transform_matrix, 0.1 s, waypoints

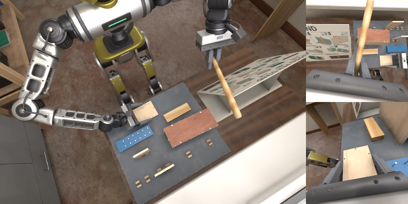R 374 -59 30, -1 82 -57, 100 1 0, 86. L 424 225 315, 41 -10 -91, -25 -97 -1, 12. Base. Camera 621 -86 806, -33 11 -94, 47 88 -6
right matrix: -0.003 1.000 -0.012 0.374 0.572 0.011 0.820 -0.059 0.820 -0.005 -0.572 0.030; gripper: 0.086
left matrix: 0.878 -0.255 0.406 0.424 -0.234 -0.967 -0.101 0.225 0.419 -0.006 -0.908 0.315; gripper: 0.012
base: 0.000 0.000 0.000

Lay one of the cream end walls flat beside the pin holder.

right matrix: -0.003 1.000 -0.013 0.374 0.571 0.012 0.821 -0.059 0.821 -0.005 -0.571 0.030; gripper: 0.076
left matrix: 0.877 -0.259 0.404 0.424 -0.238 -0.966 -0.101 0.226 0.416 -0.008 -0.909 0.316; gripper: 0.000
